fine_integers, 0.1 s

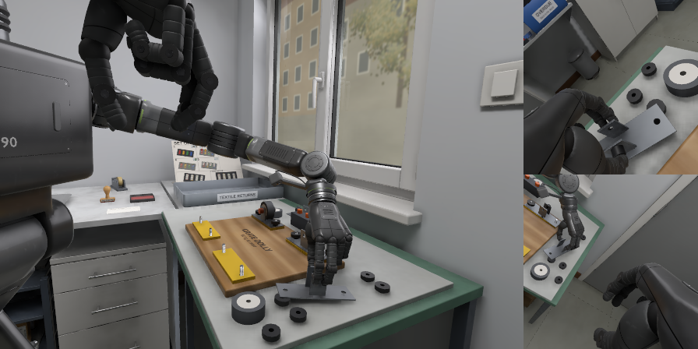R 416 -158 347, 0 0 -100, 82 58 0, 37, tips 15 21 124, 24 72 125, 6 73 125, -10 40 66, -22 39 59. L 571 142 59, -7 -6 -100, -32 95 -4, 39, tips 15 -20 124, 24 -74 125, 6 -74 125, -10 -40 62, -21 -39 56. Base. Camera 567 -385 335, -20 97 -15, 98 21 2
41641,-15832,34673,14411,27901,-9,3682,1483,2086,12440,2352,7242,12548,602,7295,12494,-962,4018,6565,-2156,3927,5902,57095,14243,5941,4876,-30221,796,3866,1535,-1991,12404,2365,-7351,12535,646,-7362,12496,-956,-4015,6218,-2060,-3935,5617,0,0,0

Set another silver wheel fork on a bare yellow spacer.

41620,-15829,34683,14408,27897,-10,3672,1441,2085,12415,2370,7199,12566,608,7220,12497,-964,4025,6574,-2132,3927,5866,57094,14271,6126,4875,-30223,798,2379,1679,-4058,11929,2251,-6168,12330,618,-6272,12198,-958,-4018,5953,-2038,-3982,5481,12,-11,0
